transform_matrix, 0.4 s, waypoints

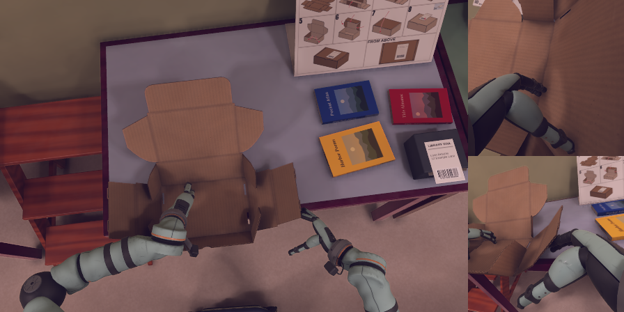R 429 -193 75, 6 83 -55, 99 -10 -5, 81, tips 13 -10 103, 17 89 104, 4 90 105. L 531 92 13, 18 28 -94, -88 47 -3, 81, tips 13 11 103, 18 -86 105, 3 -89 105. Base. Camera 310 -72 1084, 31 1 -95, -6 -100 -3
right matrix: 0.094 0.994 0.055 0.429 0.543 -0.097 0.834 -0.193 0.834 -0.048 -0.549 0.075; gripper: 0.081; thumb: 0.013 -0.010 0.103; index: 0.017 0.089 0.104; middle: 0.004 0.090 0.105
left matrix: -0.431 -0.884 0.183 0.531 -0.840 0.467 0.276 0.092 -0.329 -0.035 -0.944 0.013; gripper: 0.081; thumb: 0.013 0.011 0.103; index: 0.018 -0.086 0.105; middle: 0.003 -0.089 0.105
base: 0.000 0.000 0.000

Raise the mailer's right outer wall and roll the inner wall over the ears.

right matrix: 0.042 0.992 0.120 0.432 0.662 -0.117 0.740 -0.172 0.748 0.049 -0.662 0.094; index: 0.018 0.090 0.104; middle: 0.004 0.089 0.105
left matrix: -0.429 -0.887 0.172 0.531 -0.844 0.462 0.274 0.094 -0.322 -0.028 -0.946 0.001; gripper: 0.072; thumb: 0.022 -0.003 0.106; index: 0.020 -0.074 0.108; middle: 0.003 -0.090 0.104
